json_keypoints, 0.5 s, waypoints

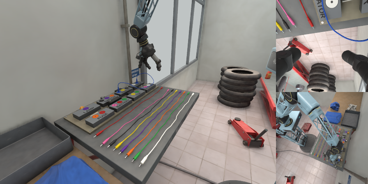R 702 -384 167, -23 -35 -91, 88 -48 -5, 74, tips 0 -50 176, 30 124 158, 0 47 178, -30 125 157. Base. Camera 416 526 378, 39 -84 -39, -91 -40 -5
{"arm": {"points": [730.4, -342.4, 275.8, 661.0, -361.5, 168.9, 743.5, -406.3, 164.6], "thumb": [0.0, -50.3, 176.4], "index": [30.3, 123.7, 157.9], "middle": [0.0, 47.0, 178.1], "ring": [-30.3, 124.5, 157.2]}, "base": [0.0, 0.0, 0.000]}

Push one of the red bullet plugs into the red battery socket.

{"arm": {"points": [650.6, -367.0, 232.9, 605.9, -331.0, 117.8, 667.6, -399.8, 109.7], "thumb": [0.0, -49.5, 175.3], "index": [30.3, 124.5, 157.5], "middle": [0.0, 46.6, 177.9], "ring": [-30.3, 125.1, 156.8]}}
